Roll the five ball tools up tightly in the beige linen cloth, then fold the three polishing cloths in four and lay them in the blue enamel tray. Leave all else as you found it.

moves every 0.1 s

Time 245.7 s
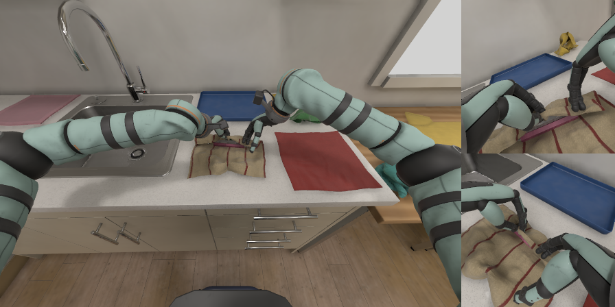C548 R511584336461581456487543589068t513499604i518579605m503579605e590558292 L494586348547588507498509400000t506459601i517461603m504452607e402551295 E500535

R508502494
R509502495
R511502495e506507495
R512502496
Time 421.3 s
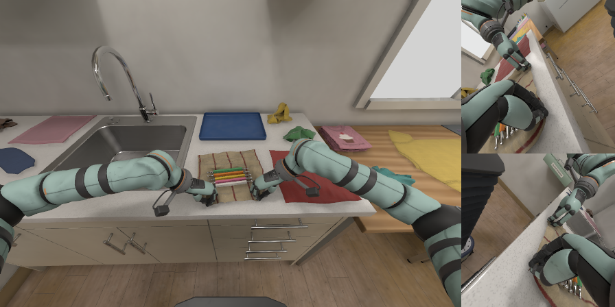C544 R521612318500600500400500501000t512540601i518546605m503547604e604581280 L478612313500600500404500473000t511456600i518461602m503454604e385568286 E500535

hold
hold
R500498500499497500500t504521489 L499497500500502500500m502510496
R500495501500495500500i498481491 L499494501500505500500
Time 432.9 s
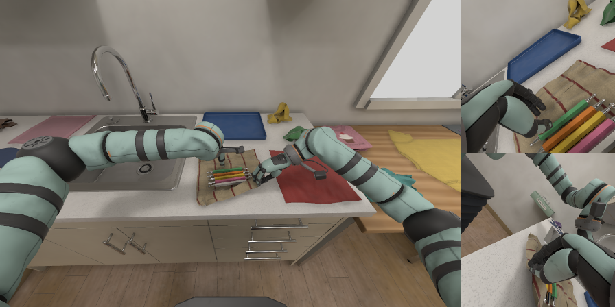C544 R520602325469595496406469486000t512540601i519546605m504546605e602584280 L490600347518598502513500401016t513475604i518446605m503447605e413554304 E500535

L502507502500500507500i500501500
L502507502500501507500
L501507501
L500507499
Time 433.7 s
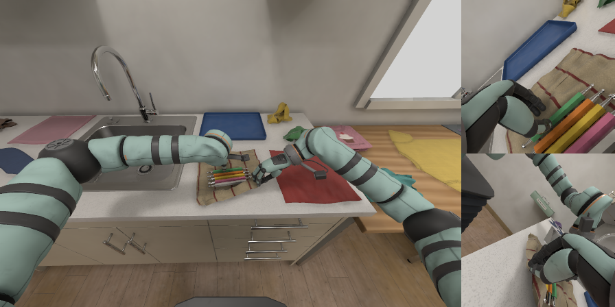C544 R520602325469595496406469486000t512540601i519546605m504546605e602584280 L490608349509600501512500401015t513475604i518447605m503447605e417557305 E500535

L500502499
L499502499
hold
L499499500
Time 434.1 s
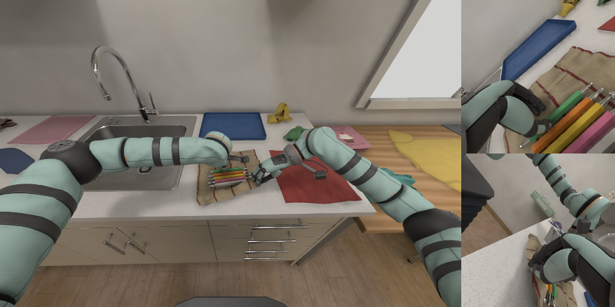C544 R520602325469595496406469486000t512540601i519546605m504546605e602584280 L490609349509600501512500401015t513475604i518447605m503447605e417557305 E500535

L499499501
hold
L500500500
L500501500
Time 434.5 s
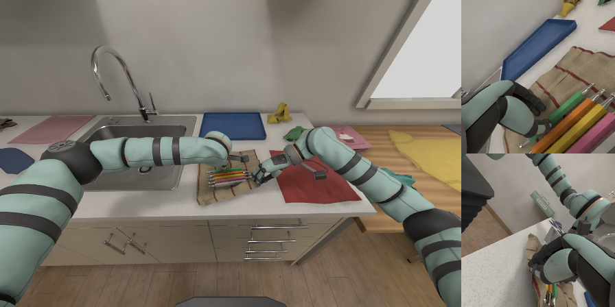C544 R520602325469595496406469486000t512540601i519546605m504546605e602584280 L490609349509600501512500401015t513475604i518447605m503447605e417558305 E500535

L499501499
L499502499t500499500
L499502500
L499501499
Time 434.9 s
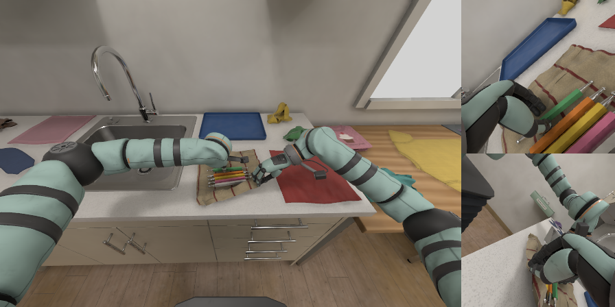C544 R520602325469595496406469486000t512540601i519546605m504546605e602584280 L490611350509600501512500401015t513475604i518447605m503447605e417559305 E500535

L500501499
hold
hold
L499499499
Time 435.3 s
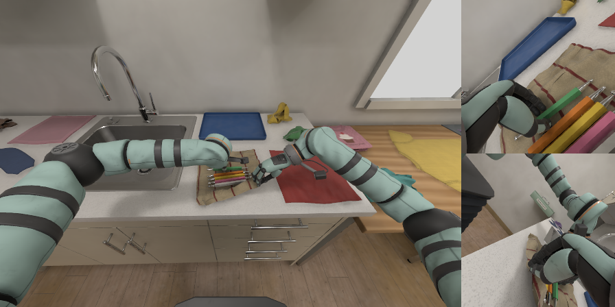C544 R520602325469595496406469486000t512540601i519546605m504546605e602584280 L490611350509600501512500401015t513474604i518447605m503447605e418559305 E500535

hold
hold
hold
hold
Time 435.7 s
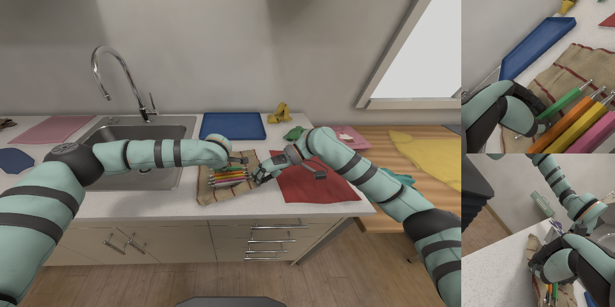C544 R520602325469595496406469486000t512540601i519546605m504546605e602584280 L490611350509600501512500401014t513474604i518447605m503447605e417559305 E500535

L500499499500502500500t500496500i500505500m500505500
L499498499500504500500
L499498499t500499500i500505500m500502500
Lt500497499i500503499
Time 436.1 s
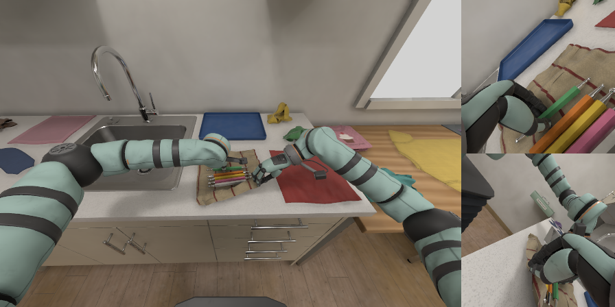C544 R520602325469595496406469486000t512540601i519546605m504546605e602584280 L490611350509600501509500400011t513474605i518450606m503450606e417559305 E500535

Lt500492498i500505498m500503499
Lt501488497i500507498m500504499
hold
Li499506498
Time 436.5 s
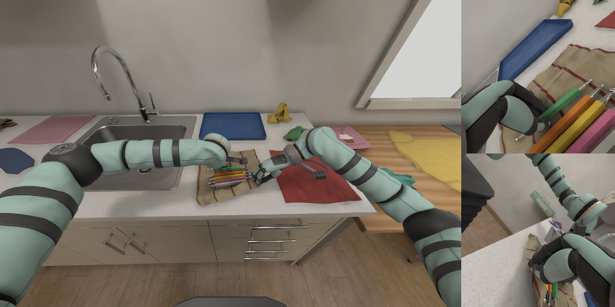C544 R520602325469595496406469486000t512540601i519546605m504546605e602584280 L490611350509600501509500400009t513472605i518452606m503450606e417559305 E500535

Lt501492498i499505498
hold
hold
L499496499
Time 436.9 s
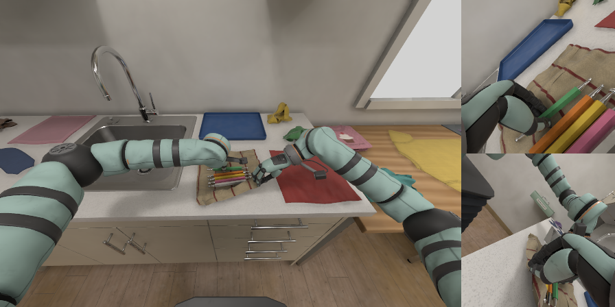C544 R520602325469595496406469486000t512540601i519546605m504546605e602584280 L490611350509600501509500400009t513472605i517451605m503450606e417559305 E500535

L499492499
L500490499
L500490498
L499490498
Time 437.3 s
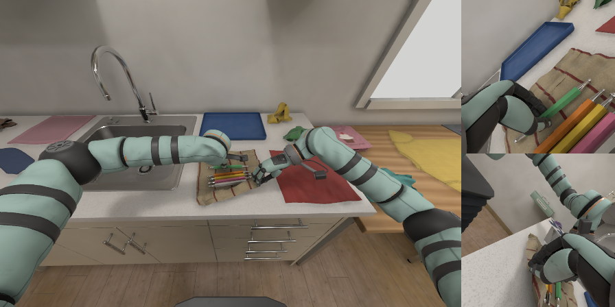C544 R520602325469595496406469486000t512540601i519546605m504546605e602584280 L491608350509600501509500400009t513472605i517452605m503450606e417557305 E500535

L499491498
L500493495500499500500
L501494491500498500500
L501495488500497500500
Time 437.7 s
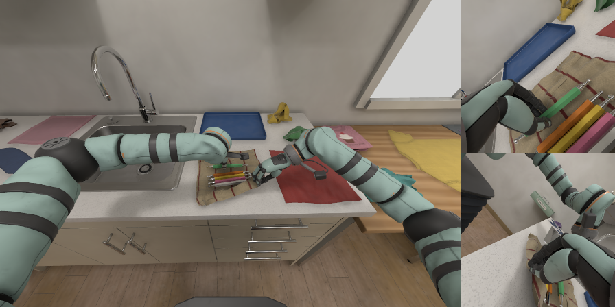C544 R520602325469595496406469486000t512540601i519546605m504546605e602584280 L491606348509600501510500400009t513472605i517452605m503450606e417555305 E500535

L501496488500497500500
L501498489500498500500
L501499490500498500500
L501500490499498500500
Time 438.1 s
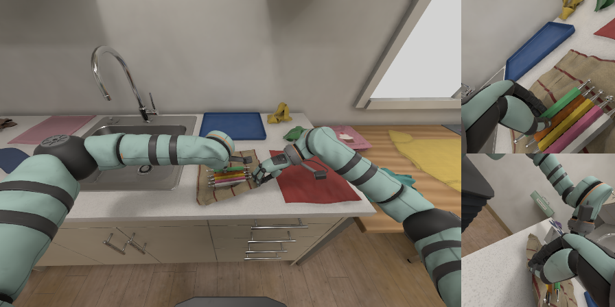C544 R520602325469595496406469486000t512540601i519546605m504546605e602584280 L491605343509600502514500401009t513472605i517452605m503450606e417554305 E500535

L500500490
L500499493500499500500
hold
hold
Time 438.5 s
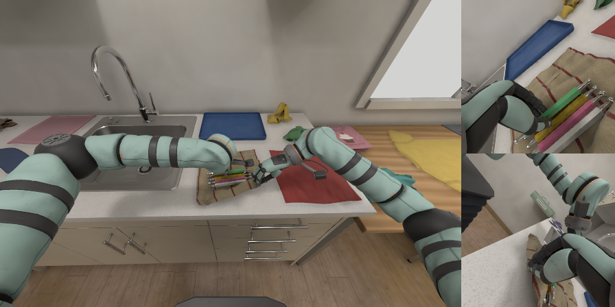C544 R520602325469595496406469486000t512540601i519546605m504546605e602584280 L492605341509600501516500401009t513472605i517452605m503450606e418554305 E500535

hold
L499500500500500499500
L499502500500501498500
L499503500501501498500
L499503500501500498500
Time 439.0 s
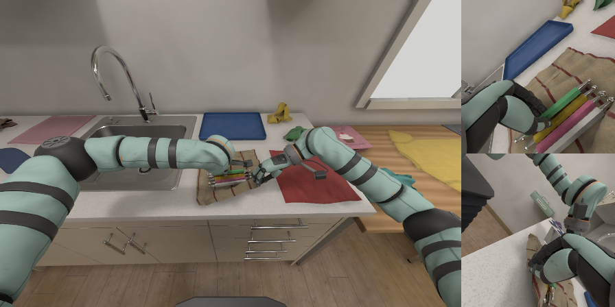C544 R520602325469595496406469486000t512540601i519546605m504546605e602584280 L492607341511599502515500401009t513472605i517452605m503450606e417555305 E500535

L499502499
L499501499500500499500
L500501499
L500501499t500494498i500504499m500502499
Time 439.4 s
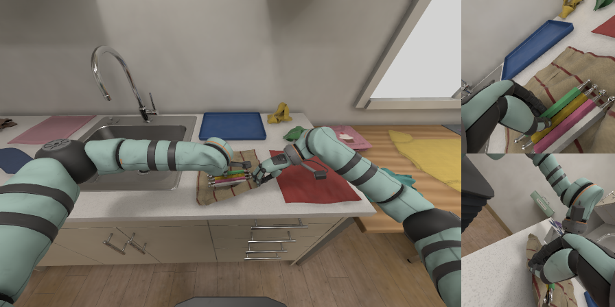C544 R520602325469595496406469486000t512540601i519546605m504546605e602584280 L492608341512599502515500401009t513472605i517452605m503450606e416557305 E500535

Lt500498500i500501500m500501500
Lt500501500i500499500m500499500
Lt500501500i500499500m500498500
Lt500502500i500498500m500497500
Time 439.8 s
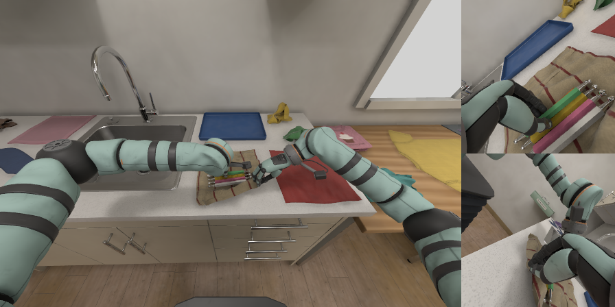C544 R520602325469595496406469486000t512540601i519546605m504546605e602584280 L492608342512599502515500401011t513474605i518451606m503450605e416557305 E500535

hold
Lt500502500i500498500m500497501
Lt500502500i500495500m500495501
Lm500495500
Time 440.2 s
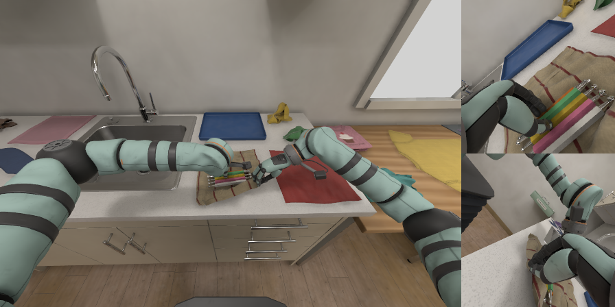C544 R520602325469595496406469486000t512540601i519546605m504546605e602584280 L492608342512599502515500401016t513476605i518448606m503447605e416557305 E500535

Lm500495500
hold
hold
L499498498
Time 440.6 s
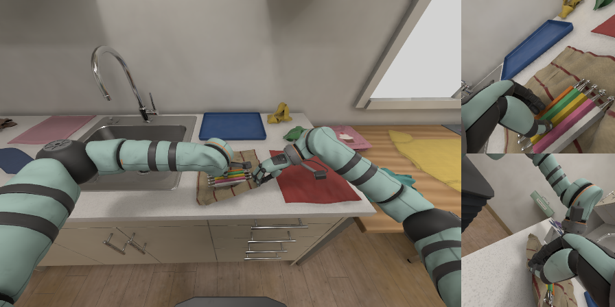C544 R520602325469595496406469486000t512540601i519546605m504546605e602584280 L492608342512599502515500401020t513477605i518445606m503443605e416557305 E500535

L499493498
L499488499t500501499i500499499m501499500
L499486499m500501500
L499487497t500502500i500498500m500501500
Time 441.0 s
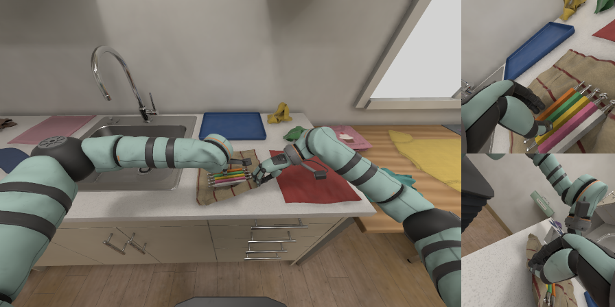C544 R520602325469595496406469486000t512540601i519546605m504546605e602584280 L491605341512599502515500401021t513477604i518444605m504442605e416554305 E500535

L497488490503500499500t500502500m500499500
L495490484505499497500t500503500i500497500m500498500
L494490481506499496500t500503500m500498500
L493490480506499496500i500498500m500498500
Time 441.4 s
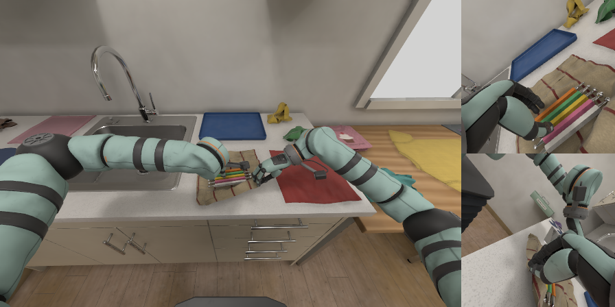C544 R520602325469595496406469486000t512540601i519546605m504546605e602584280 L490600336516598508516506401026t512480604i518441605m504441605e412552303 E500535

L494491480506499497500t500503500i500498500m500498500
L495491481506499497500i500497500m500497500
L495491481506499497500t500503500
L494491482506499497500
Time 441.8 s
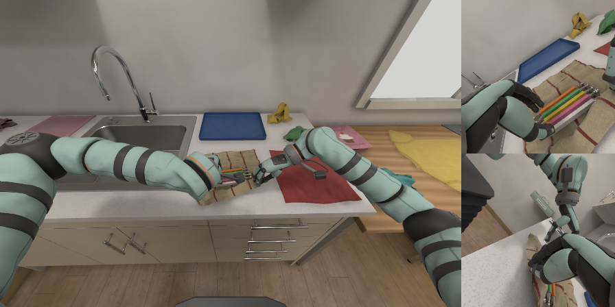C544 R520602325469595496406469486000t512540601i519546605m504546605e602584280 L487597328521596518518514403032t512483604i518438605m503438605e408550302 E500535

L496494488
hold
L500499499
hold
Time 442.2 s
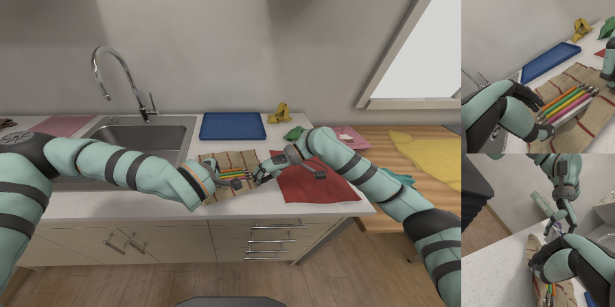C544 R520602325469595496406469486000t512540601i519546605m504546605e602584280 L487595325523595521519517403033t512484604i518438605m503438605e408550302 E500535

L500499498t501499500
L501502494502503501500
L501505490505507502500
L502505489506508503500t500495500i500502500m500502500e499506500
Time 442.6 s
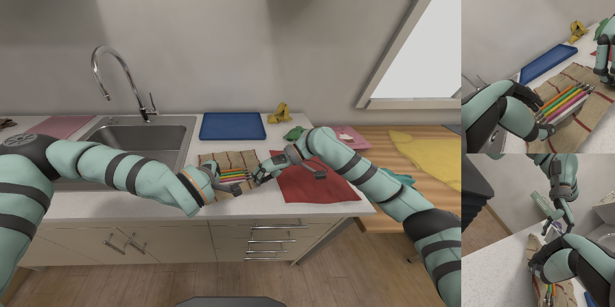C544 R520602325469595496406469486000t512540601i519546605m504546605e602584280 L487597324522595523513520403033t513483604i518438605m503438605e407552302 E500535

L502506488505508503500t500499500e500505500
L502506488505508502500t500497500
L501506489506508503500t500493499i500504500m500503500
L501506489506508503500t500499500i500501500m500501500
